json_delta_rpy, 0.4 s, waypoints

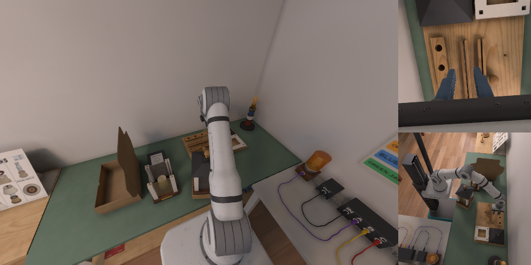R 681 -245 167, 0 -18 -98, -100 1 0, 30. Base. Camera 1 117 799, 68 -29 -67, -39 -92 0

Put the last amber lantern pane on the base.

{"arm": {"position": {"x": -0.1, "y": -6.1, "z": -37.9}, "rotation": {"roll": -0.3, "pitch": 0.0, "yaw": 0.0}}, "base": {"forward": -0.2, "left": 0.0, "turn_left": 0.0}}
